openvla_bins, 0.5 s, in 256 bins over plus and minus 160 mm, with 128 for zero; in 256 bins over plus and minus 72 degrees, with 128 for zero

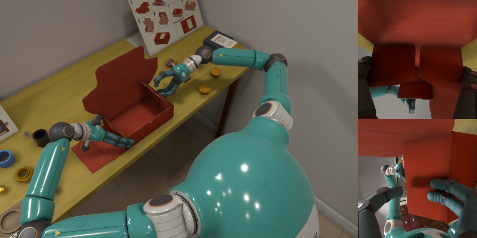R -85 -111 1068, -79 61 -8, 21 38 90, 41, tips 0 -32 130, 12 29 131, -12 24 129. L -235 39 1038, 52 -2 85, -70 -58 42, 126, tips 0 86 139, 12 -85 140, -12 -89 137. Base. Camera 883, 5 -63 -78

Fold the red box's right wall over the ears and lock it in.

138 131 150 129 129 127 81 128 130 128 128 128 128 128 130 129 128 128 128 128 128 128 255 128 128 128 128 127 128 128 128 128 128 128 128
